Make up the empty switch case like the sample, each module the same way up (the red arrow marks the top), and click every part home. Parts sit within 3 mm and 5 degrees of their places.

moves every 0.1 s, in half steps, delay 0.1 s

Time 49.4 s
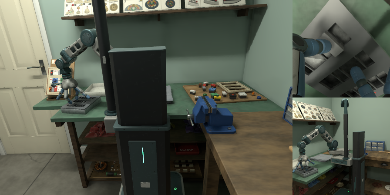C522 R367614552506600499522500598053t500465656i624500638m500537657r376500639e421511534

hold
Rt500497502
R502508504t500482502m500513500
R502490504t500476502m500515501
R519474511504496498500t500475501m500513500
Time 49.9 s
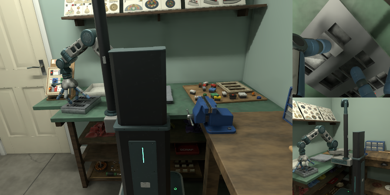C522 R367614552506600498522500597057t500463657i624500638m500539657r376500639e421511534

R551464528503486499500t500489500
R583472548502480501500t500503500
R601488561500478500500t500507500
R607498563501476498500
R609500564501474498500t500503499
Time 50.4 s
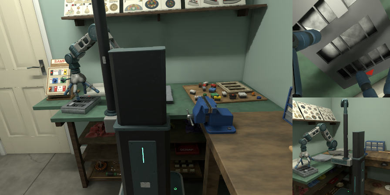C522 R383608562506600501509499600088t500445658i624500638m500552657r376500639e434504538

R612500561499474497500
R615500558498476499500e581484529
R617500554500476500500e584486523
R620498549501476498500e580486517
R620498540499476497500
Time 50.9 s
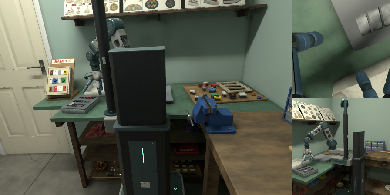C522 R413608579506600502485499599085t500448657i624500638m500552657r376500639e456498545

R620500536498476499500
R623500531498476499500
R624500526501476498500
R625500520501476498500
R627500516498476499500
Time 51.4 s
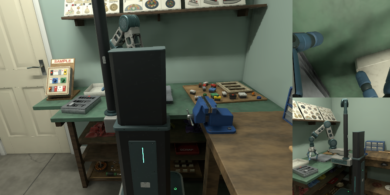C522 R447608588506600504462499593085t500448657i624500638m500552657r376500639e479495546

R627500512498476499500
R628500508501474498500
R627500500501474498500
R627500498499476497500e583500477
R627500493499476497500e592502477
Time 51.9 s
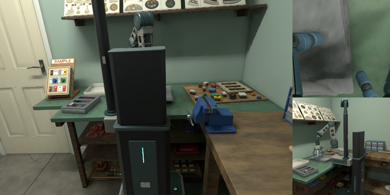C522 R485608591505600505439499579085t500448657i624500638m500552657r376500639e505493539

R628500487500476500500e592502473
R627498481500476500500e587502465
R626498479498476499500e576504461
R626500474500476500500e561502459
R625500469500476500500e552500459
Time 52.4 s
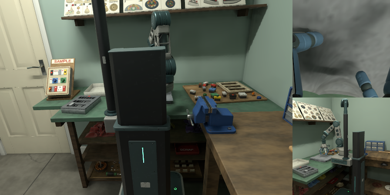C522 R516608588504600505423500564085t500448657i624500638m500552657r376500639e524494532

R623500463501476498500
R623500461501476498500
R620500457498476499500
R616500452498476499500
R615500447501476498500
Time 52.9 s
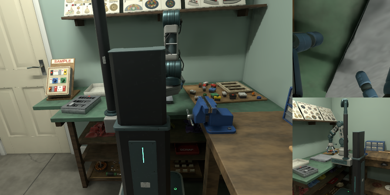C522 R549608578502600506411500545085t500448657i624500638m500552657r376500639e537494522

R615500442501476498500
R611500442501476498500
R606502442499476497500
R586514453499480497500
R551536472500488500500
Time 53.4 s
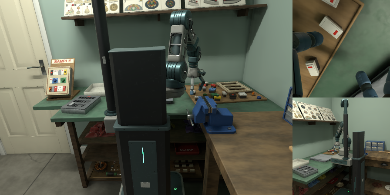C522 R583608561501600507402500521085t500448657i624500638m500552657r376500639e550496513

R520540489500494500500
R505524499
hold
hold
hold
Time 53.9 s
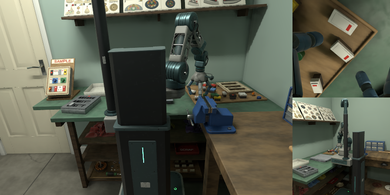C522 R587615559501600507401500516085t500448657i624500638m500552657r376500639e554498516

hold
R497520501t500506500m500494500
R497538501t500512500m500488500
R499532502t500512500m500488500
R500518500501500498500t500512500m500488500
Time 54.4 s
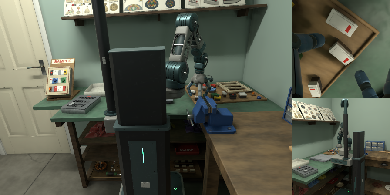C522 R587619559501600507401500516075t500454657i624500638m500547657r376500639e556499518

Rt500511500m500488500
R500502500t500511500m500488500
R500500500t500503499m500494498
Rt500512496i497500502m500481493r502500502
Rt500521490i494500505m500468484r505500505
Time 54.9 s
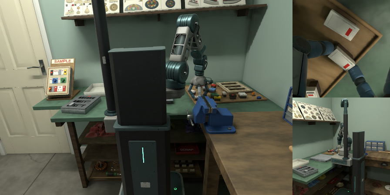C522 R587621559501600507401500516043t500469657i624500638m500531657r376500639e557500519

Rt500527486i493500506m500462478r507500506
R500498500i493500505r508500506
R500488500t500525487i493500505r507500506
R500476500i493500505r507500505
R500460500i493500505r507500505
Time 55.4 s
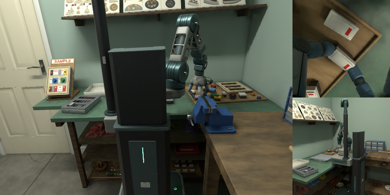C522 R587619559502600507401500516038t500472656i614500646m500529656r386500647e556499518

R494446503500502500500i493500505r506500504
R469438517500508500500i493500504r505500503
R440440532497514501500i493500504r504500502
R410462547497520501500i493500504r504500502
R393488556500524500500i493500503r504500502
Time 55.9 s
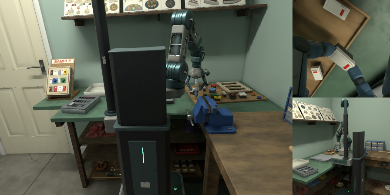C522 R578605564503600507403501524038t500472656i603500653m500529656r395500652e544494513

R386500556500524500500t500524488r505500503e465496521
R384502555499524502500
R383500550501524503500
R381500549500524500500
R380500543500526500500
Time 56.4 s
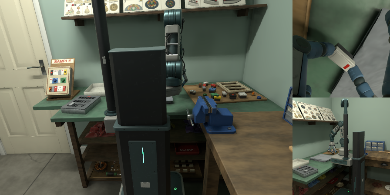C522 R550605577504600506410501544038t500472656i597500655m500529656r400500655e536493518

R379500540501526503500
R379500536501524503500
R377500532499524502500
R376500529500524500500
R375500527500524500500
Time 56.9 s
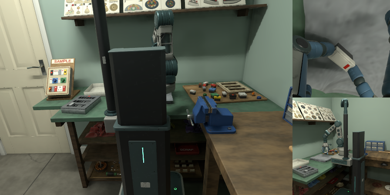C522 R517605587505600505423501564038t500472656i597500655m500529656r400500655e524493530

R375500520502526501500
R374500517502526501500
R374500514499524502500
R373500511499524502500
R374500505502524501500
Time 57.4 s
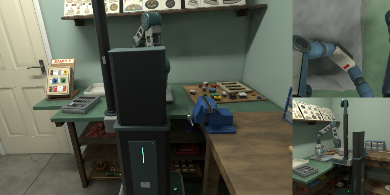C522 R479605593507600503443501582038t500472656i597500655m500529656r400500655e503495544

R374500501502524501500
R374500498501526503500e427516529
R374500493499526502500
R375500487500524500500
R374500482502524501500
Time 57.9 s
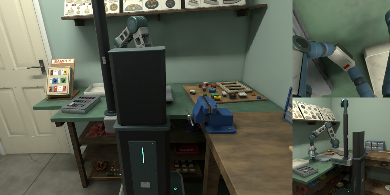C522 R448605592507600502462501592038t500472656i597500655m500529656r400500655e485498550

R374500477502524501500
R379498473501524503500
R378500468501524503500
R378500463502524501500
R381500458500524500500m500462477r500500499
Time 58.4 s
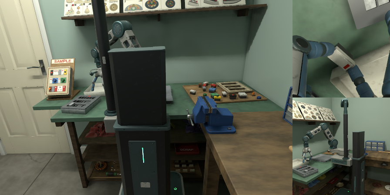C522 R411605584508600501487500599038t500472656i597500655m500529656r400500655e457504552

R384500453500526500500
R386500449501526503500
R385500447501524503500r502500501
R390500447502522501500
R397502451502522501500
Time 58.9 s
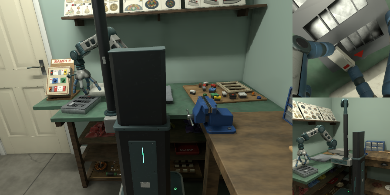C522 R382604572508600499509500600038t500472656i597500655m500529656r400500655e438511548

R422512463501518503500
R450520478499512502500
R477516491499506502500
R493510496
hold
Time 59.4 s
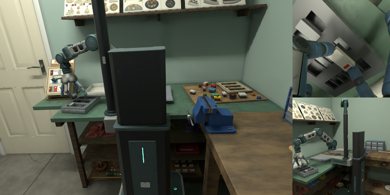C522 R363608563508600498523500597038t500472656i597500655m500529656r402500656e423519544

hold
hold
hold
R502508501502500501500
R502516501
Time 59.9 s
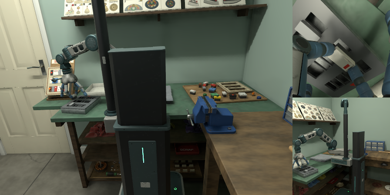C522 R364609563507600498523500597038t500472656i597500655m500529656r402500656e423519544

R503518499
R501516498
R500516500e502510504
R500516500
R501520503
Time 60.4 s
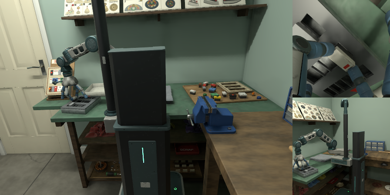C522 R364613563507600499523500597038t500472656i597500655m500529656r402500656e423520544

R500522500
R500516500
hold
hold
Rt500513495m500479491
Rt500499500m500499500
